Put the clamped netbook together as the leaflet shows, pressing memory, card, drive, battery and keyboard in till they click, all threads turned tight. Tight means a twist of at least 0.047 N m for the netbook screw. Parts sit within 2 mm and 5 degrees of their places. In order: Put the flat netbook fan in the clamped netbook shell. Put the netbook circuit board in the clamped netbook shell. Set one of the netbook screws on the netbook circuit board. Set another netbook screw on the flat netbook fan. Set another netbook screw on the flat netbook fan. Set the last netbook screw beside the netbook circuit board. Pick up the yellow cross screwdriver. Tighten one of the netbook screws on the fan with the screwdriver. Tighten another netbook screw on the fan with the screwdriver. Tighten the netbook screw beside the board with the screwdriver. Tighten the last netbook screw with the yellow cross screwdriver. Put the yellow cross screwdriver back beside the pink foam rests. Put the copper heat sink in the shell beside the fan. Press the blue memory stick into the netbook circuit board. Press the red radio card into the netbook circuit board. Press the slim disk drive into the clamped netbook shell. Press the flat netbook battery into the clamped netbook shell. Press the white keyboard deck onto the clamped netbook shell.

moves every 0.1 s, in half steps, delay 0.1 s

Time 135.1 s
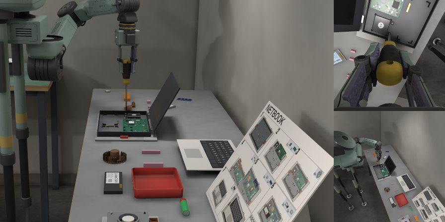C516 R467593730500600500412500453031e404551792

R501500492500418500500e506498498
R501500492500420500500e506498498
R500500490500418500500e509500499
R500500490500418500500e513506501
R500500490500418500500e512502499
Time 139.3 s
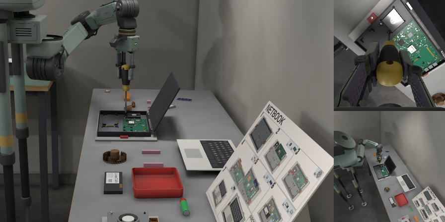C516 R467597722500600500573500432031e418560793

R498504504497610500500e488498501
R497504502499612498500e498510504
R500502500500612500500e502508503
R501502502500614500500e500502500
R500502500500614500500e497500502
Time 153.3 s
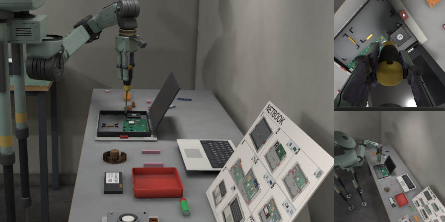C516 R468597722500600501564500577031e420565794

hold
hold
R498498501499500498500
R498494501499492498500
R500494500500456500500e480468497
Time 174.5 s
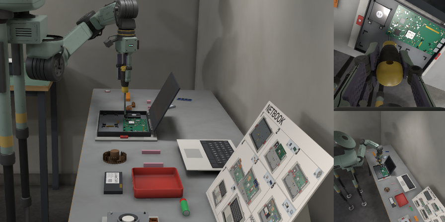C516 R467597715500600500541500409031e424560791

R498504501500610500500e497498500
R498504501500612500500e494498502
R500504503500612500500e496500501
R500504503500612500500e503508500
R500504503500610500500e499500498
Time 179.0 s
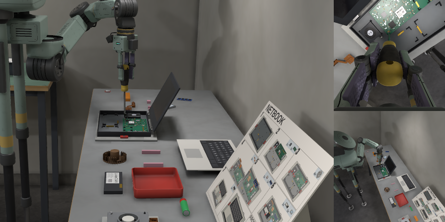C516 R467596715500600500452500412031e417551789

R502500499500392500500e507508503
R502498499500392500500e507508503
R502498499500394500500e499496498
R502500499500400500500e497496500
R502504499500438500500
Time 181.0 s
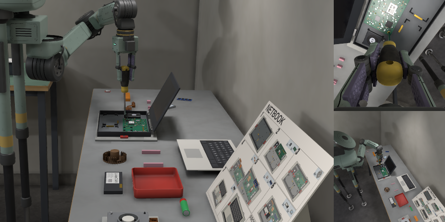C516 R466597716501600500411501454031e423560791

R501506502500610500500e496498501
R502506503498608501500e498504501
R501506502500610500500e506508498
R500506500500608500500e503506500
R502506499500610500500e500500500
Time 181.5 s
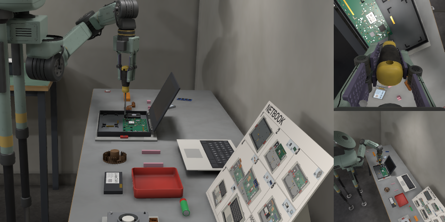C516 R467597716500600500413500548031e423560791

R503506498501608502500e504500499
R503506498501608502500e506504501
R500506500500608500500e498502501
R503506500498608501500e497500502
R499506498500608500500e508512501
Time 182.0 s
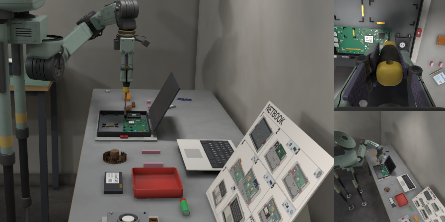C516 R467597716500600500493500600031e424560791

R499506498500610500500e526536501
R499506498500602500500e518528502
R503506500500564503500e504506499
hold
R500506500500506500500
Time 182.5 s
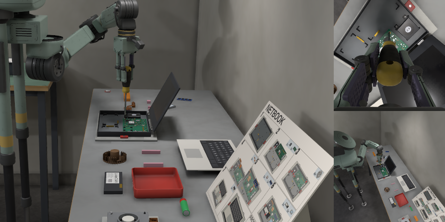C516 R468597715500600500570500571031e426564791

hold
R500504500
R500500500
R500494500500494500500
R498492501500458500500e479468498
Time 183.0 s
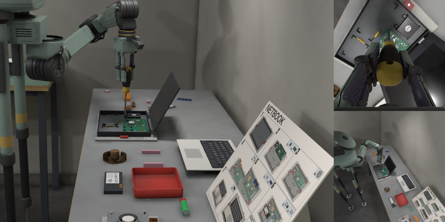C516 R468597715500600500572500570031e426564791

R498494501500418500500e459442495
R500500503500398500500
R501500502500392500500
R501500502500394500500e478474494
R498498501500392500500e490490497
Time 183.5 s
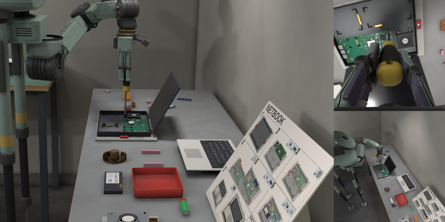C516 R468596716500600500501500600031e418552789

R498500501500392500500e498502501
R498500501500394500500e498502501
R498500501500394500500e504508502
R496498501500394500500e500502500
R497500500500394500500e499496498
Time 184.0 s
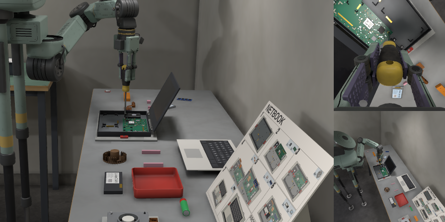C516 R467596716500600500417500556031e417551789

R497500500500392500500e499498498
R497500500500394500500e502500499
R499500498500394500500e506506501
R499500498500396500500e503500498
R500500497500392500500e500496497
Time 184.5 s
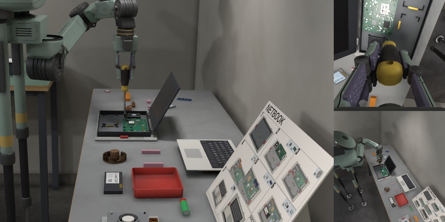C516 R466596716500600500407500463031e417551789

R500498497500392500500e502496499
R500498497500394500500e502498499
R501500502498392501500e504506499
R501500502498392501500e503506500
R502500499500392500500e502498499
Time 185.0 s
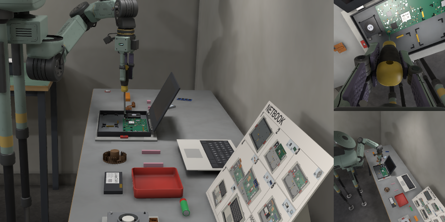C516 R467596715500600500480500402031e417551789

R499500496502396499500e502494496
R502500499500394500500e502498499
R502500499500398500500e503502500
R502504499500438500500e506506501
R500506500500476500500
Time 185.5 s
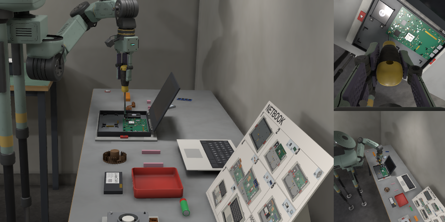C516 R467596715500600500566500425031e417551789

R500506500
R500506500500508500500
R500504500500544500500
R498506501500584500500
R498506501500604500500e530546508
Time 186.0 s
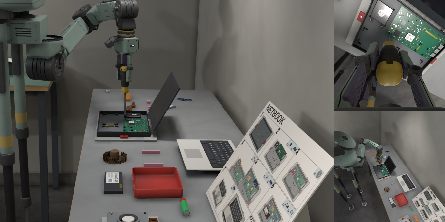C516 R467597715500600500553500415031e420554790

R498506501500608500500e513524505
R498506501500610500500e504512502
R498504501500608500500e498504501
R498504501500608500500e497500500
R500504503500610500500e500506503
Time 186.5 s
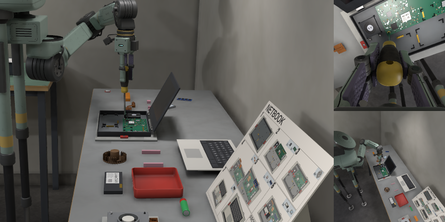C516 R466597715500600500460500408031e423560791

R500504503500608500500e503508500
R503504500501610502500e502498499
R503504500501610502500e499494498
R501504502500608500500e501506502
R500504500500610500500e497502502
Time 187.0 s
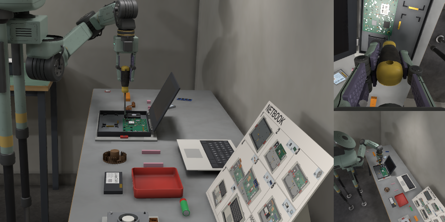C516 R467597716500600500402500482031e423560791

R501504502500610500500e497498500
R501504502500608500500e494494499
R501504502500608500500e496494498
R503504498501608502500e504500499
R503504498501608502500e507504500
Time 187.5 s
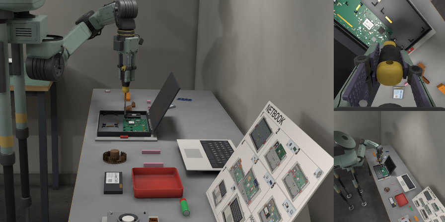C516 R467597716501600500431500572031e423560791

R500504500500610500500e500502500
R503504500498610501500e497500502
R500504500500608500500e507510500
R500504500500610500500e507510500
R499504498500610500500e517522500
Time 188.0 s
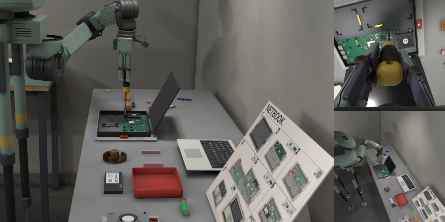C516 R467597716500600500522500598031e424560791

R502504496501602502500e533538501
R503504498501566502500
hold
hold
hold
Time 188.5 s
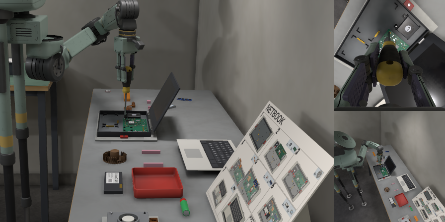C516 R468597715500600500572500570031e429566791

R500498500
R500492500500494500500
R500492500500458500500e480470500
R500496503500418500500e458448500
R500500503500398500500e448436496
R500500503500394500500
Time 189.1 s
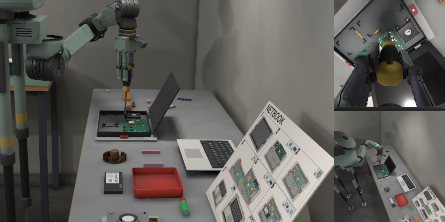C516 R468596715500600500547500588031e425560790

R498498501500394500500e463454492
R497498502499396498500e477476495
R498500501500392500500e493496500
R498500501500396500500e503504500
R498500501500392500500e503504500
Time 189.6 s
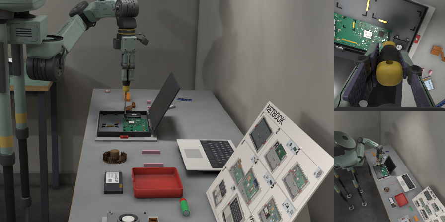C516 R467596716500600500454500589031e417551789

R497500502500394500500e500502500
R497500500500394500500e499498498
R497500500500394500500e497492495
R500500497501392502500e502496499
R499498498500392500500e507506500
